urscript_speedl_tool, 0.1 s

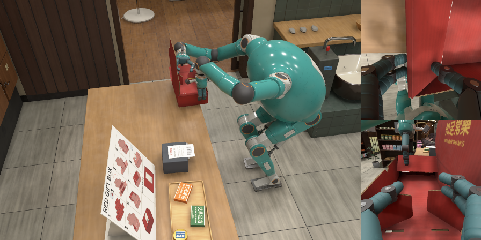R -18 1132 1750, 12 7 -99, -99 -9 -13, 58, tips 0 -37 145, 12 36 147, -12 41 146. L 60 1155 1551, -5 96 26, -16 -27 95, 34, tips 0 24 143, 12 -28 145, -12 -28 145. Base. Camera 1218, -3 65 76, 100 4 0

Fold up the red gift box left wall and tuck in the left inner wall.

speedl(in_tool([0.000, 0.000, 0.000, 0.00, 0.00, 0.00]), a=5) # right
rq_move(140) # right
set_thumb([0.000, 0.000, 0.000]) # right
set_index([0.000, 0.000, 0.000]) # right
set_middle([0.000, 0.000, 0.000]) # right
speedl(in_tool([-0.004, -0.012, 0.061, 0.67, 0.00, -0.04]), a=5) # left
rq_move(217) # left
set_thumb([0.000, 0.000, 0.000]) # left
set_index([0.000, 0.000, 0.000]) # left
set_middle([0.000, 0.000, 0.000]) # left
set_base([0.000, 0.000, 0.00])
